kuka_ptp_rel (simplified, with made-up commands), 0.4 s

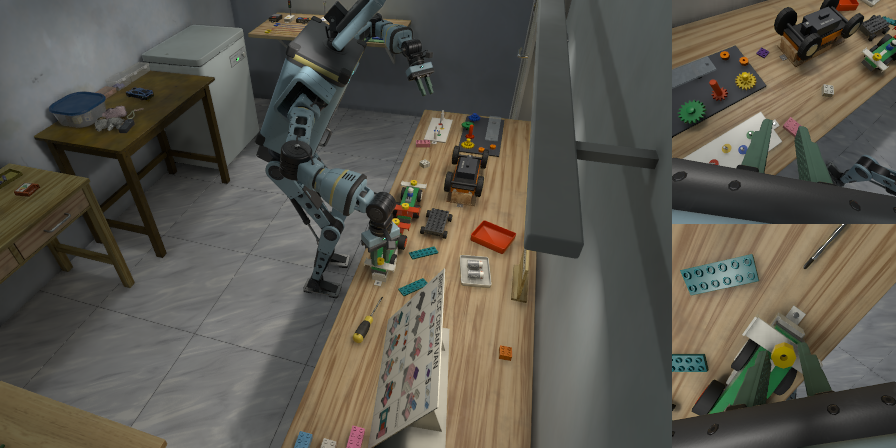R joints 75 85 -62 71 -89 78 33, 396 -685 76, 0 0 -100, -73 -68 0, 32. L joints 137 80 -114 132 -89 42 -1, 450 244 219, 44 -54 -72, -79 -62 -1, 27. Torso joints 420. Base. Camera 554 -1750 1127, -21 74 -64, 97 23 -4

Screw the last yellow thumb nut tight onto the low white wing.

R: PTP_REL {A1 0.79, A2 -0.01, A3 -0.87, A4 -0.15, A5 0.20, A6 0.06, A7 -44.94}
